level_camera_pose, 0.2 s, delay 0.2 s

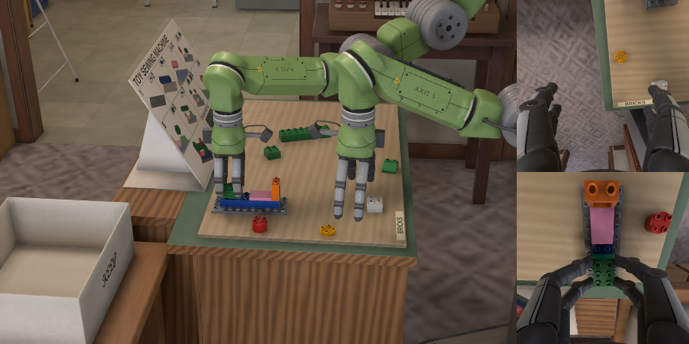R -76 831 1470, 0 100 0, -8 0 -100, 25, tips 19 -19 146, 18 22 146, -18 21 146, -18 -20 146. L 166 756 1302, 0 100 0, 26 0 96, 126, tips 18 74 147, 18 -74 147, -18 -74 147, -18 74 147. Base. Camera 891, -1 48 88, 100 2 0
R481708617500600500492500400025t500500500i500500500m500500500r500500500 L542689575500600500526500596126t500500500i500500500m500500500r500500500 B500500500

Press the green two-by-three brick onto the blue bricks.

R481708618500600500492500400010t500519492i499473488m499472488r499525489
